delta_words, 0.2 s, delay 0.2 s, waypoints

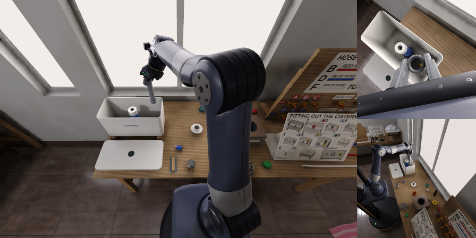R -149 403 573, -43 85 32, 59 0 80, 33. Base. Camera 802, 0 77 63, 100 0 0

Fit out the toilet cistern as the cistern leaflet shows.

R left 104 near 4 tipaway 1 ccw 7 tipleft 1 close 12 B500501500
